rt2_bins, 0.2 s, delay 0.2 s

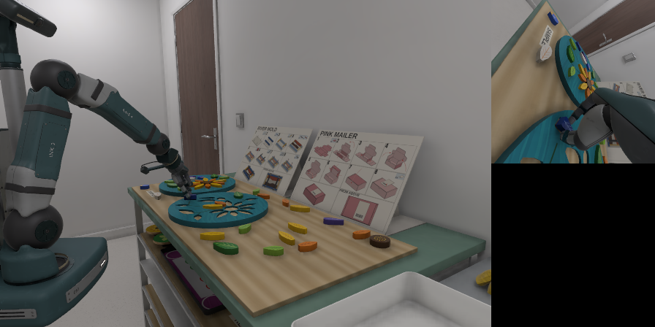R 333 448 51, 36 -4 -93, 8 100 -1, 8, tips 15 30 124, 16 61 125, 7 44 67. Base. Camera 551 -696 362, -1 98 -17, 100 0 -3

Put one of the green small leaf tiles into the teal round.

0 138 114 134 129 140 106 189 128 128 128 128 129 128 128 127 130 128 128 128
